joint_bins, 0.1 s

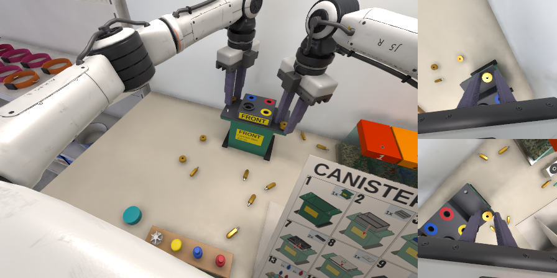R joints 97 5 -93 56 -83 92 100, 564 -24 156, 1 0 -100, -75 -66 -1, 34. L joints 90 10 -76 41 79 -99 -82, 625 148 156, 0 0 -100, 93 -37 0, 35. Torso joints 392. Base. Head 23 49. Camera 142 30 509, 61 26 -75, 39 -92 0

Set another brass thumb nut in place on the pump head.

131 128 130 126 129 132 123 78 131 128 129 126 128 125 130 79 128 128 128 128 128 128
